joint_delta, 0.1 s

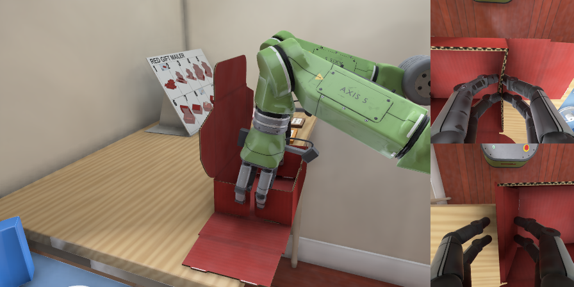R joints -9 -3 64 47 132 138 47, 531 -107 46, -1 7 -100, -2 100 7, 40, tips 19 -28 146, 18 28 147, -18 29 147, -18 -28 147. L joints -12 -12 60 66 44 -129 -31, 526 112 43, 19 1 -98, -2 100 0, 0, tips 18 2 144, 18 -12 144, -18 -7 143, -18 7 144. Torso joints 648. Base. Camera 378 621 357, 37 -86 -35, -92 -39 -3

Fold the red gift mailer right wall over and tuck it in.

R501501499500500499500498t500500500i500497500m500498499r500500500 L499503496497498503499500t500484490i500515494m500513494r500487494 B500500500
